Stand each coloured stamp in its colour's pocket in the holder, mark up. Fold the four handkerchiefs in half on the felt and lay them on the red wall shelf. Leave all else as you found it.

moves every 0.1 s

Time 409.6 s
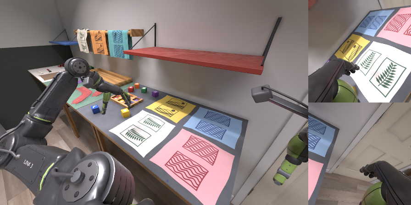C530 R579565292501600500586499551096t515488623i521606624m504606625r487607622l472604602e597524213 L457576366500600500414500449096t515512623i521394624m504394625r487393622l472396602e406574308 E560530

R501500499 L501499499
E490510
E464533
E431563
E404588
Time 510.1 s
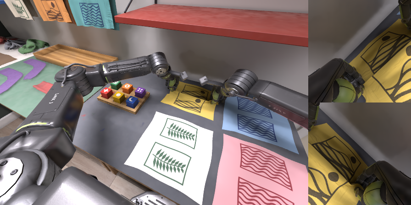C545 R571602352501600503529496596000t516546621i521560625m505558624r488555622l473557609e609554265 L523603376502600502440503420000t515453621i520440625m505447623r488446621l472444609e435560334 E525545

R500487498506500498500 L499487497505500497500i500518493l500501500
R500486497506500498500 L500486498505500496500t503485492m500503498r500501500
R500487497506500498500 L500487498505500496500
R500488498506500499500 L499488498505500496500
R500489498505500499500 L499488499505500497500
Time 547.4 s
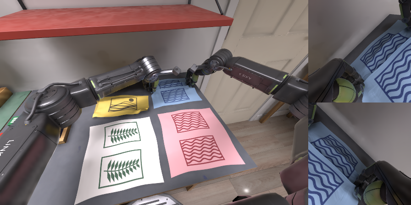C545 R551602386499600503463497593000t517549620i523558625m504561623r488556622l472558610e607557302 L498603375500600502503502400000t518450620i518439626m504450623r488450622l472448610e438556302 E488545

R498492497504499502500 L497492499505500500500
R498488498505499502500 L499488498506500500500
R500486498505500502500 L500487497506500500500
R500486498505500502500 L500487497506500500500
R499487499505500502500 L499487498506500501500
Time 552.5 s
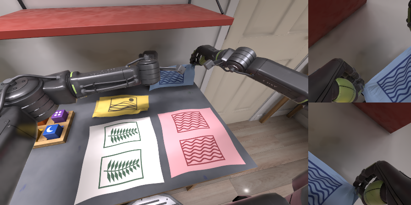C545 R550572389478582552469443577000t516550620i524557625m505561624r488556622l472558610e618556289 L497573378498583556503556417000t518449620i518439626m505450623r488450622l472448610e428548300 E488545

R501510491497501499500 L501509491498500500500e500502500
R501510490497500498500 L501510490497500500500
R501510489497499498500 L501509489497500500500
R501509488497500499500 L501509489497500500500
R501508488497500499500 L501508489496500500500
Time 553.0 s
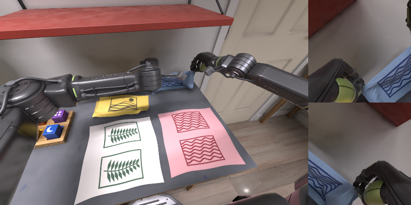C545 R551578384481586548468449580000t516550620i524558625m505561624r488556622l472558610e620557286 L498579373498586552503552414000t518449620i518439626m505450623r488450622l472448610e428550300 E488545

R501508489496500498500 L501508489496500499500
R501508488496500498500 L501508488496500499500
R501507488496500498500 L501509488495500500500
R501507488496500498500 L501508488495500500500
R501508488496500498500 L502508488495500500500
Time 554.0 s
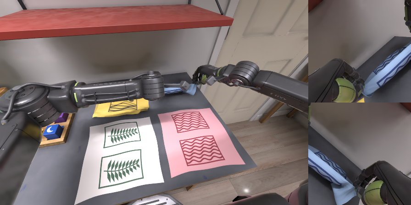C545 R554589372487594533466465587000t516550620i524558625m505561624r488556622l472558610e623556282 L501590361499593536503536407000t518449620i518439626m505450623r488450622l472448610e428553300 E488545

R501509489496500498500 L501509489495500500500
R501508489495500498500 L502509489495500500500
R501508489495500498500 L502508489495500500500
R502508488495500498500 L501508489495500499500
R502508488495500498500 L501508488495500499500
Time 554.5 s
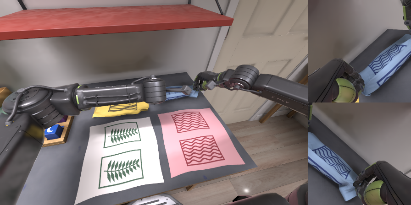C545 R555595366490597524465474590000t516550620i524558625m505561624r488556622l472558610e624556280 L502596355499596526503526404000t518449620i518439626m505450623r488450622l472448610e428555300 E488545

R501508488495500498500 L501508488494500500500
R501507488495500498500 L502508488494500500500
R502506488495500498500i496483493 L502507488495500500500
R501505488496500498500 L502505488496500500500
R501503488497500498500 L501503488496500500500
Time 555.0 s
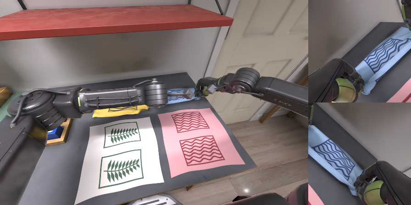C545 R556600360493599515464483592000t515551620i521558626m504561623r488556622l472558610e624556279 L503600349499599517503517402000t518449620i518439626m505450623r488450622l472448610e429558300 E488545

R502501490497500498500t504517491 L501502490497500500500
R501500493 L500501493
R500500497 L499500497499500500500
L499499499
hold
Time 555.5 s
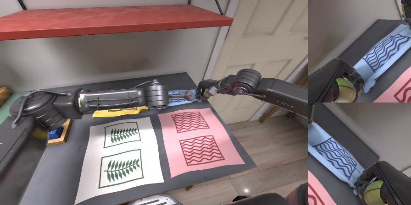C545 R557600357495599513464486592000t514551620i521558626m504561623r488556622l472558610e625556278 L504601346500599514503514401000t518448619i518439627m505450623r488450622l472448610e430558301 E488545

hold
Rm500496499 Lt500485492i501522492
Rt503507497i500489496m500499500r500504500l500504500 Lt499495497i502515494m500497500r499495501l499495500
Rt501487503i500503499m500506501r500509500l501508500 Lt497515503i502500498m500488502r500490500l499486500
Rt501473504i500512499m500510501r500514500l501514500 Lt496528505i502490499m499479502r500480500l500484500
Rt501470504i500514499m500511501r500510500l500511500 Lt496531505i501487499m500481502l500487500
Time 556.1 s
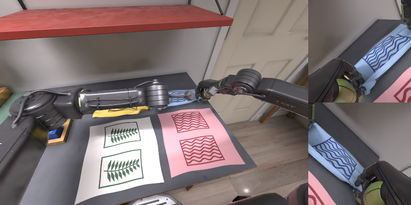C545 R557600357495599513464486592017t515534623i521565625m504568625r487566622l473568610e625556278 L504601346499599513503513401016t516466623i521435625m504435625r487436622l472434610e430558301 E488545

Rm500506501r500508500l500508500 Lm500488501l501492500
Rt500492501i500504501l500504500 Lt500508501i500496500r500495500l501493499
Rr500503500 Lt500501500m500499500
Rt500501500
Rt500501500 Li500501500
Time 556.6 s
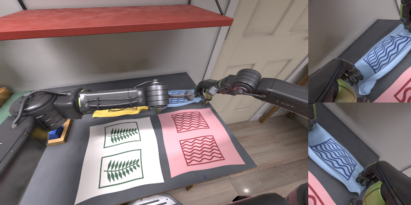C545 R557600357495599513464486592036t515521624i521572626m504572625r487572622l473574610e625556278 L504601346499599513503513401036t515479624i521428625m504428625r487428622l473425609e430558301 E488545

hold
hold
R499496499 L499496499
R499493499499499500500 L499493498
R499489498 L499489498499500500500e502490501
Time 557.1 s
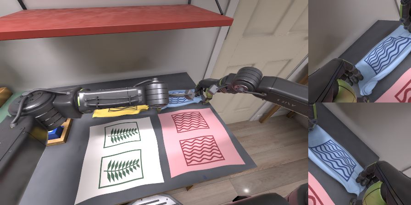C545 R557599357495599512463487592035t515522624i521572626m504572625r487573622l473574610e625556278 L504600346499599513503513401035t515478624i521428625m504428625r487428622l473425609e430557301 E488545

R500486498498500499500t500498500i500502500m500502500r500502500l500503500e500495503 L499486498498500500500t500502500i500498500m500498500r500497500l500498500
R500484497498500498500 L500485498498500500500
R499483497498500499500t500495500i500505500m500505500r500505500l500505499 L500485497497500499500t500505500i500494500m500495500r500494500l500495500
R499485496497500499500m500505500l500504499 L499485496497500500500
R500485497497500498500t500495500i500504500m500505500r500504500l500504500 L499485496497500500500t500505500i500495500m500495500r500496500l500496500
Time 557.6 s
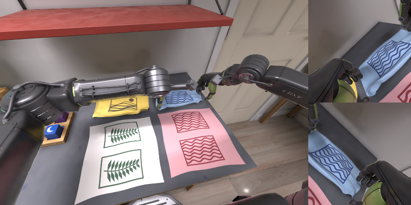C545 R557591356497600507463492592045t515517624i521577626m504577625r487577622l472579609e624554279 L504592345500600508503508400045t515483624i521423625m504423625r487422622l473420609e430552301 E488545

R500488497i500503500r500503500l500503500 L500488496497500500500l500497500
R499492497498500499500 L500493497
R499495498 L500496498
hold
hold
B499500500
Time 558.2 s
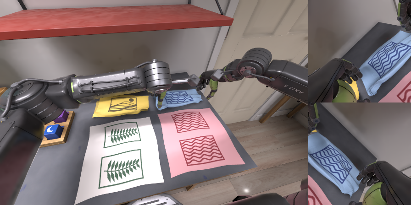C545 R557588355498600505463495593049t515515624i521579626m504579625r487580622l472582609e624553281 L504589344500600506503506400050t515485624i521421625m504421625r487421622l473418609e430551301 E488545

B491498500
L499498499 B476496500
B462493500
B453492499
R501497496 B451491499
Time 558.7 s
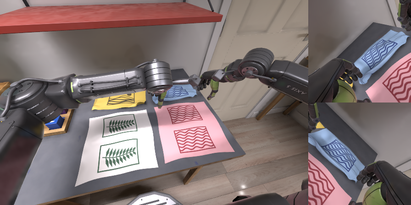C545 R558588354498600505463495593049t515515624i521579626m504579625r487580622l472582609e624553279 L505589343500600506503506400050t515485624i521421625m504421625r487421622l473418609e431550300 E488545

B457492500
B470495500
B486498500
hold
hold
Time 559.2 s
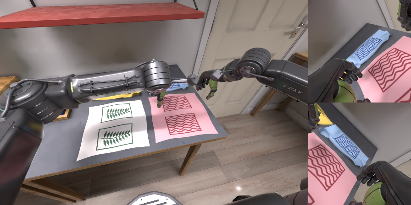C544 R557588356498600505463495593049t515515624i521579626m504579625r487580622l472582609e623553282 L504589345500600506503506400050t515485624i521421625m504421625r487421622l473418609e430551302 E488545

hold
hold
hold
hold
hold
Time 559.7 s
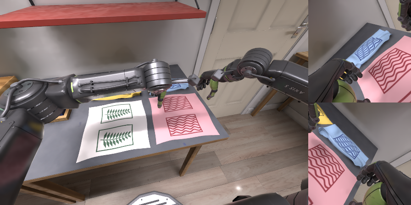C545 R557588355498600505463495593049t515515624i521579626m504579625r487580622l472582609e624553280 L504589344500600506503506400050t515485624i521421625m504421625r487421622l473418609e430551301 E488545

hold
R499501496t500498500i500501500m500501500r500501500l500501500 L498501497t500502500i500499500m500499500r500498500l500499500
R498503492499501500500t500495500i500505500m500505500r500505500l500505500 L497503493499501500500t500505500i500495500m500495500r500495500l500498500
R496506486498502499500 L496506489498501500500
R494509482498502499500t500495500i500505500m500505500r500505500l500504500 L494509486497502500500t500505500i500495500m500495500r500495500l500495500
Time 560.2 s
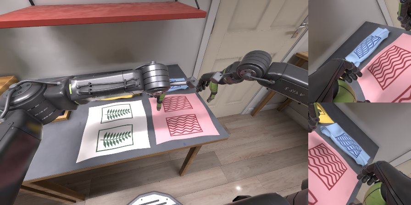C545 R556590352499600503464497593057t515511624i521583626m504583625r487583622l472586609e624553280 L503591342500600505503505400057t515489624i521417625m504417625r487417622l472416609e429552301 E488545

R494511481498502499500t500495500i500504500m500504500r500504500l500503500 L493512484497502500500t500505500i500496500m500496500r500495500l500494500
R495512481498502499500t500495500i500504500m500504500r500504500l500504500 L494513484497502500500t500505500i500496500m500496500
R497512485 L496513488l501499500
R498511490499500500500 L497512492499501500500
R499509494499500500500 L498508496l500499500
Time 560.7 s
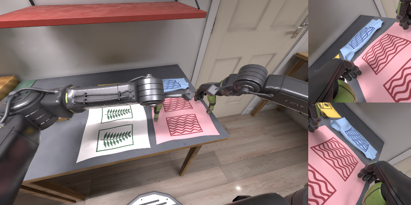C545 R555597344500600500466500594067t515505624i521588626m504588625r487588622l472590609e625554277 L501598335500600500499500400068t515495624i521412625m504412625r487412622l473411609e425556300 E488545

R499505497 L499505498499500500500
R499501499
hold
hold
R499501499 L500501499
R498503498 L501503499
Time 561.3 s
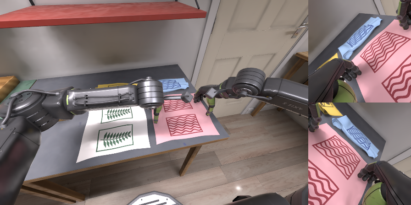C545 R554599343500600500466500594068t515505624i521588626m504588625r487588622l472589609e625554277 L501600335500600499499499400068t515495624i521412625m504412625r487412622l472409609e425557300 E488545

R498504498 L501504499500500499500
R499503498 L500503499
R499501499
L500500499
R499499499 L500499499
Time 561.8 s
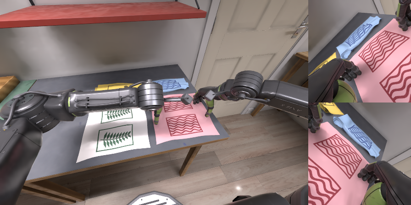C545 R554601343500600500466500594068t515505624i521588626m504588625r487588622l472589609e625555277 L502602335500600499499499400068t515495624i521412625m504412625r487412622l472409609e425559300 E488545

hold
L499499499
R499500499 L499500499
R499502499 L499502499
R499502499 L499502499
R500502499 L499502499
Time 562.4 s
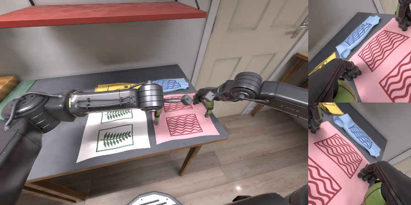C545 R554602343500600500466500594067t515505624i521588626m504588625r487588622l472589609e625555277 L502603335500600499499499400068t515495624i521412625m504412625r487412622l472409609e425559300 E488545

R500503499m500501500 L499503499
L499503499500500500500
hold
Ri500501499
Rt501500500 Lm500499501
R500503499m500502501
Lt501499500
hold
Ri500499501 Lm499499501
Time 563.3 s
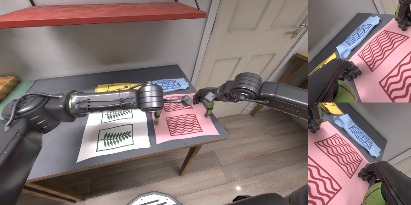C544 R554602343500600501466499594068t515505624i521589625m504588625r487588622l472589609e626555277 L502603335500600500499500400068t515495624i521412625m504412625r487412622l472409609e425559300 E488545

hold
Rt501501500i500498500m500501500r500496500l500497500 Lt500498501i500501500m500500501r500504500l500504500
Rt501506500i500496500m500499500r500494500l500495500 Lt501493500i500503500m500501500r500506500l500506500
Rt501512500i500493500m500497500l500496500 Lt501488500i500506500m500503500
Rt501517499i500492500m500495500r500496500l499499499 Lt501483499i500508500m500504500
Rt501517499i500492500m500494500l499501498 Lt501481499i500508500m500507500r500502500l500501500
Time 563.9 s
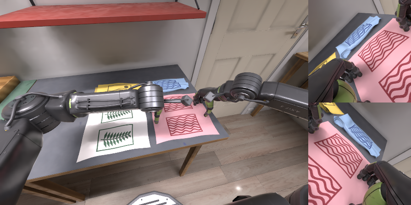C544 R554602343500600501466499594057t515513624i521582625m504587625r487582622l473581611e626555277 L502603335500600500499500400056t515486624i521419625m504412625r487418622l472416609e425559300 E488545

Ri500493500m500493500r500496500l499500498 Lt501485499i500506500m500508500r500503500l500503500
Rt500508499m500493500r500496500l500498498 Lt501492499r500504500l500505500
Rt500501500i500497500m500495500r500498500l500500499 Lt500499500i499500500r500502500l500502500
R500502498t500494501i500501500m500498500r500502500l500503500 Lt500507501i500496500m500504500r500498500l500498500
Rt500490501i500504500m500499500r500505500l500505500 Lt499511501i500494500m500503500r500496500
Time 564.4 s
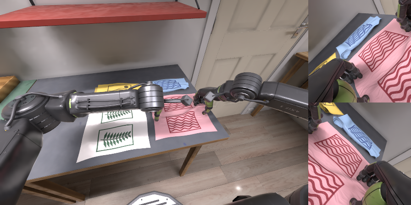C545 R554602344499600501466499594046t515520624i521579626m504584625r487580622l473582609e626555277 L502603335501600501499501400045t516478624i521421625m504415625r487420622l472418609e425559300 E488545

Rt500489501l500504500 Lt499512501l500497500
Rt499488501i500505500 Lt499514500m500503500l500498500
Rt499488500 Lt499514500m500503500
Rt499488500i500501500 Lt500513500
R500503497i500498500m500497501r500499500l500499500 Lt500508500i500501500m500506500r500501500l500501500
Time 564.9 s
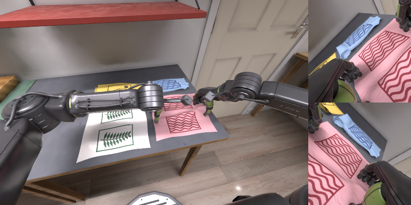C545 R554602343500600501466499594059t515510624i521584626m504584625r487583622l473585609e625555277 L502603335501600501499501400060t515491624i521417625m504415625r487417622l472415609e425559300 E488545

Rt500498500i500499500m500499501r500496500l500496500 Lt501496500i500502500m500502500r500504500l500504500
Rt501509500i500497500m500498500 Lt501487500i500505500m500503500
Rt501518499i500494500m500497500 Lt501480498i500508499m500504499
Rt502525496i500490499m500494499 Lt502474496i500510499m500507499
Rt503530494i499488498m500491499r500499500l500499500 Lt502477496i500509499m500508500r500503500l500503500
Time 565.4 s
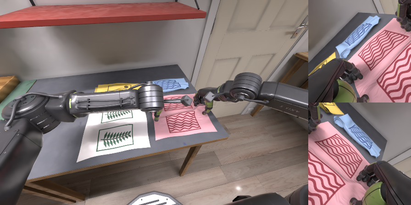C544 R554602344500600501466499594037t516527623i521575625m504584625r487579622l473581609e626555277 L502603335500600500499500400034t516471622i521426625m504419624r487421622l472419609e425559300 E488545

Rt502520495i500490498m500489499r500495500l500495500 Lt501488498m500507500r500506500l500506500
Rt499484503i500504501m500495501r500499500l500499500 Lt500500501m500506500r500507499l500507500
Rm500495501l500501500 Lt499505502i500502500m500505500r500507499l500507500
R500499498500500500500 L499499499500500500500m500505500
R499499499t499491501i500504500m500495500 Lm500506500r500503500l500503500
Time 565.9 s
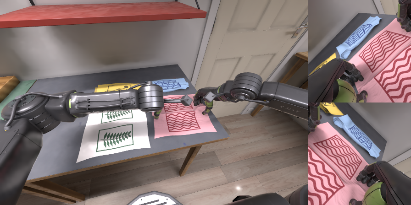C545 R554602344499600502466498594044t515519624i521577626m504578626r487578622l472580609e626555277 L502603335501600501499501400026t516469623i521431624m505425625r487430621l472428609e425559300 E488545

Rt499495500m500495500 L500499499i500501500r500502500l500502500
Rt500495500 Lt500499500i500502500m500503500r500502500l500502500
Rt500495500 Lr500502500
Rm500499500 Lt500501500l501502500
R500500499t500502500i500499500m501498499r500499500l500499500 L499500499i500499500l501501500
R500501499t500502500r500496500l500496500 L499501499t500504501i500498501r500499500l500499500
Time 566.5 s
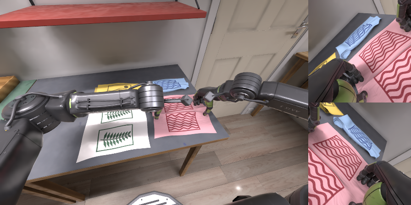C545 R554602344499600501466499594049t515514624i521578625m504577626r487578622l472580609e625555277 L502603335501600500499501400024t515469623i521433624m505428625r487433621l473431609e425559300 E488545

R500502499t500507500i500497500r500494500l500493500 L499502499t500507502i500497501r500497500l500496500
Rt500511499i500495500m500497500 L499503499t500507502i500497501m499501501r500496500l500496500
Rt500510499r500496500 Lt500508501
R499502500t500508499r500497500l500498500 Lt500509502i500496501
Rt500505500m499498500r500497500l500497500 Lt500510501
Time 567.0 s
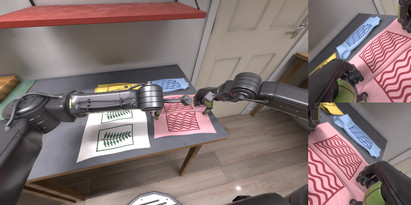C544 R554602344499600501466499594039t515519624i521574625m505573625r487571622l472573609e625555277 L502603336501600501499501400027t515472624i521431625m504429625r487429621l473427609e425560300 E488545

Rt500503500r500497500 L499503498t500510501
Rt500502500l500498500 Lt500511501i500497500
Rm500499500r500498500l500498500 Lm500501500
Rr500499500l500499500 Lt500508501
Rt500501500i500501500m500501500r500503500l500503500
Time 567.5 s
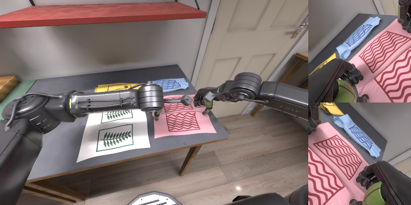C544 R554602344499600501466499594038t515519624i521573625m504572625r487568622l472570609e625555277 L502603336501600501499501400033t515477624i521428625m504429625r487429621l473427609e425560300 E488545

Rm500502500r500506500l500506500 Lt500508501l500499500
Rt500501500m500503500r500506500l500506500 L499503498i500501500
Rt500504500i500499500m500499500r500497500l500497500 Lt500508501
Rt501508499i500496500m500497500
Rt501512498i500494499 Lt500508501
